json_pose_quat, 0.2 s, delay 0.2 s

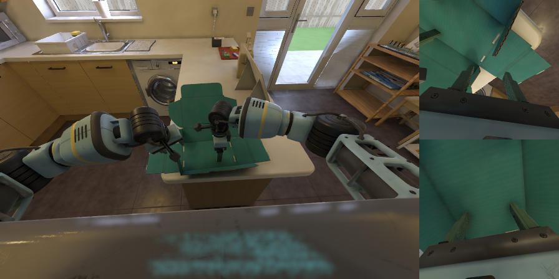R 472 -64 15, 0 0 -100, 100 2 0, 84. L 441 119 95, 40 -9 -91, -34 91 -24, 62. Base. Head -3 49. Camera 95 -5 524, 66 -4 -75, -6 -100 0
{"right": {"position": [0.472, -0.064, 0.015], "rotation": [0.000, -0.701, -0.713, 0.000], "gripper": 0.084}, "left": {"position": [0.441, 0.119, 0.095], "rotation": [0.189, -0.195, 0.959, -0.087], "gripper": 0.062}, "base": [0.000, 0.000, 0.000], "head": [-0.056, 0.854]}

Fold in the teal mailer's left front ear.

{"right": {"position": [0.471, -0.064, 0.002], "rotation": [0.001, -0.701, -0.713, 0.002], "gripper": 0.085}, "left": {"position": [0.439, 0.106, 0.085], "rotation": [0.312, -0.034, 0.950, 0.008], "gripper": 0.074}}
